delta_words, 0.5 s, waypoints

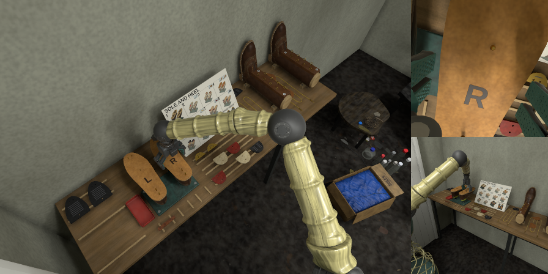R -191 1141 613, -1 100 0, 76 1 64, 107. Base. Camera 1299, -2 84 54, 100 3 0

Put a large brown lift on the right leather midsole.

R right 16 up 28 away 18 tipnear 1 ccw 15 tipright 1 close 40 B500500500
